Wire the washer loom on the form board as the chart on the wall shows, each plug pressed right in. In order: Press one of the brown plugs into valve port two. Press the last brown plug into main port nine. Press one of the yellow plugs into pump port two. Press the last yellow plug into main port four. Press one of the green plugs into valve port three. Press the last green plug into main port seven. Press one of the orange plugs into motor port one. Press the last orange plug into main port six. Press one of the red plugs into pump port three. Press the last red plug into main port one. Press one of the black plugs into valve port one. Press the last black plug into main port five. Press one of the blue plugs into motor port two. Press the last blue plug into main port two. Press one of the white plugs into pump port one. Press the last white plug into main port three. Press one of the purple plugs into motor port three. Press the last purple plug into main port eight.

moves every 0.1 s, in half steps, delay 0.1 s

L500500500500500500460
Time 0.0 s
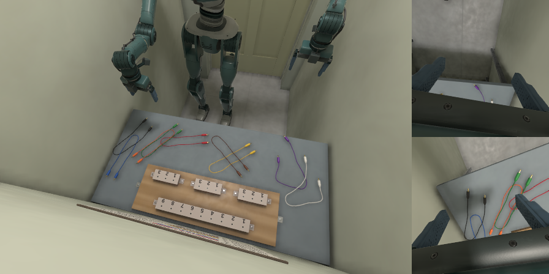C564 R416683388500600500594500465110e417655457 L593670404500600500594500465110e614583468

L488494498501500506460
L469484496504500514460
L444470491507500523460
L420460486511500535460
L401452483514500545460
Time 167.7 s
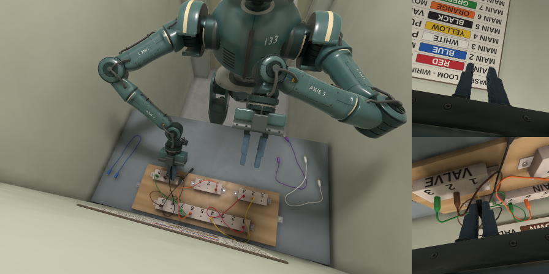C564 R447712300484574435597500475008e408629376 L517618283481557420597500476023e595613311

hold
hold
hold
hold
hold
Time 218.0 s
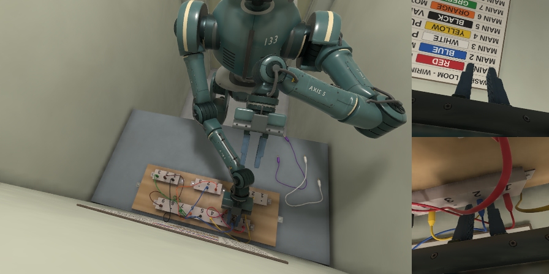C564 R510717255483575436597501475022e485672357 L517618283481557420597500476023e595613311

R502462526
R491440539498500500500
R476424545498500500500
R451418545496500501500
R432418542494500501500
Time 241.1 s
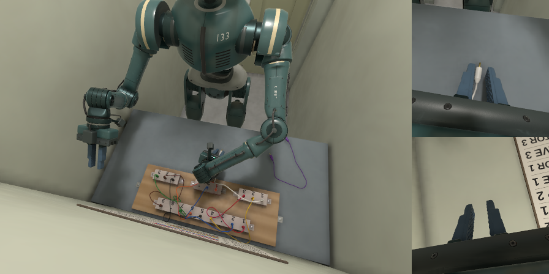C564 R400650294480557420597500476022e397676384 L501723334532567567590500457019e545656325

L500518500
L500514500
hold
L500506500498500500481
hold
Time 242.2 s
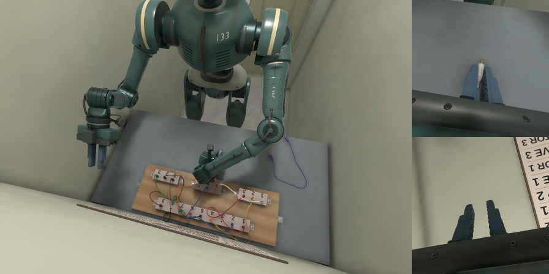C564 R399650294480557420597500476022e397676384 L500727334532567567590501457009e543658326

L504488493
L504468484494500501500
L500440475487500507500
L500422469478500512500e548442476
L499412455469500518500
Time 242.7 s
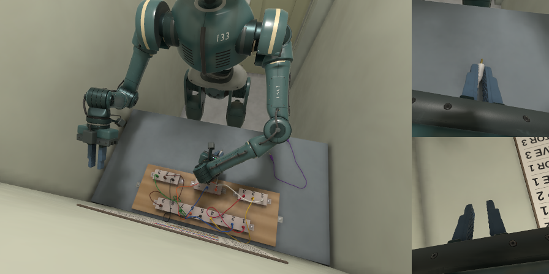C564 R400650294481557420597500476022e397676384 L501718330530573562590500456009e547654324

L500412444464500521500
L499418432458502523500
L499428424456502523500
L499440416454502524500
L500454409454502524500
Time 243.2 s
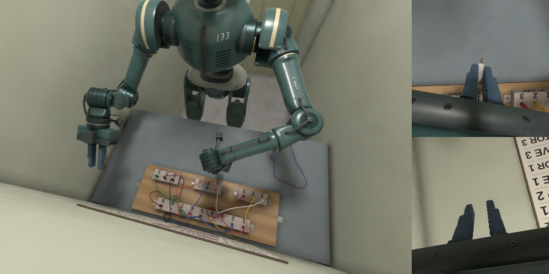C564 R400650294481557420597500476022e397676384 L501696313513595530589502455009e562637320

L499466405454502524500e538470505
L498474403454502524500e537478507
L498480402452502524500e535490510
L499488399452502524500e536498512
L498500395454502524500
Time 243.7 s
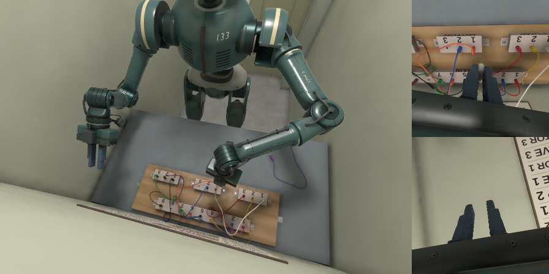C564 R400650294480557420597500476022e397676384 L500688287491599487588502453009e573630322

L497512391454502524500
L498534395454502524500
L499556407456502521500
L498574435463502518500
L497582462471502516500
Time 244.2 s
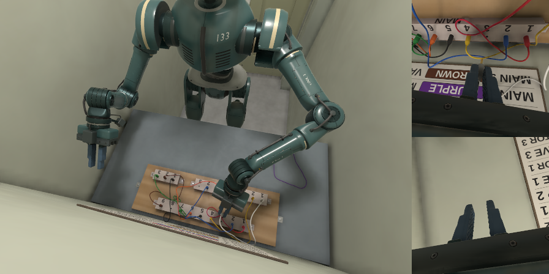C564 R400650294480557420597500476022e397676384 L500694262474584453588500452009e579637325

L498572484484500510500e497542511
L499556496493500504500
L500530500
L500514502
hold
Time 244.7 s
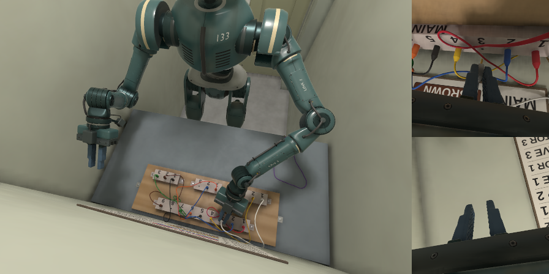C564 R400650294480557420597500476022e397676384 L500710257468574441587500451009e578647327

hold
L494502501502500501500
L490506502504500501500
L492516502
L498524500
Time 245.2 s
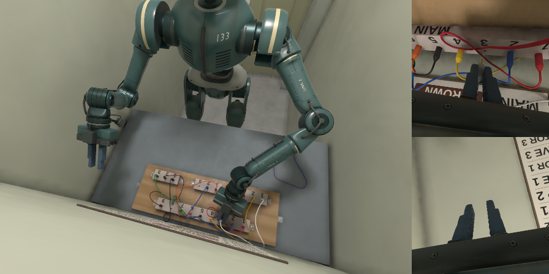C564 R400650294480557420597500476022e397676384 L499711257467575442587501452009e577647327

L502520500
L504508501
L505500505
L508500506
hold
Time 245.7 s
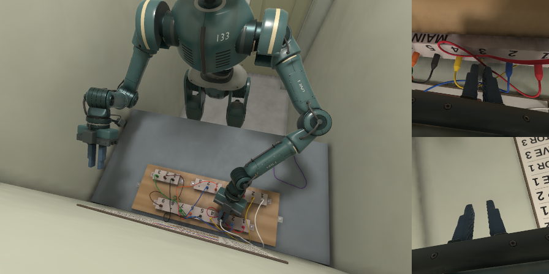C564 R400650294480557420597500476022e397676384 L500714258467575442587501452009e576649327

L502502501
L500504498
L497506495
L498508499502500500500
L500512502
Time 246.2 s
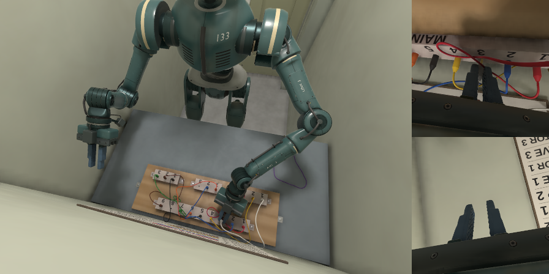C564 R400650294480557420597500476022e397676384 L500715257467575442587501452009e577649328

L503512503
L503512505
hold
hold
L501500504
L500488502502498500500
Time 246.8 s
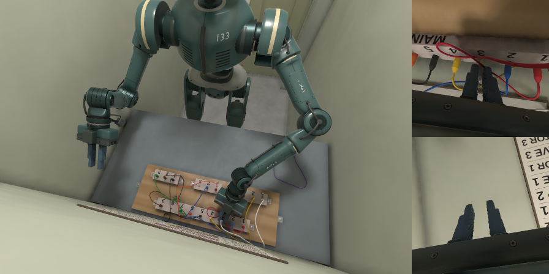C564 R400650294480557420597500476022e397676384 L500715257467574442588501452009e577650328

L500482500
L500482500
L500492500
hold
hold
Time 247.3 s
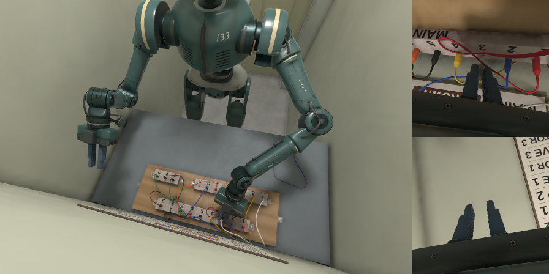C564 R400650294480557420597500476022e397676384 L500712257468575442588501452009e577648328

hold
L499506496499500502500
L499512494
L499514496500500502500
L497512497
L499510496
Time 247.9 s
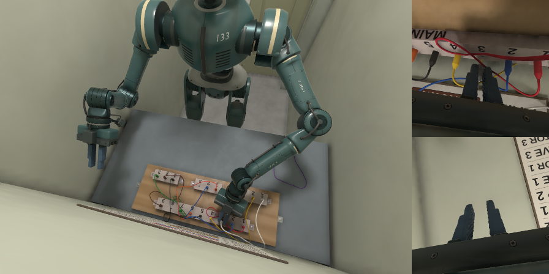C564 R400650294480557420597500476022e397676384 L500714256467574442588502452009e576650328

L499508494
L501512496502500500500
L502516500
L502518501501500498500
L502520501503500497500
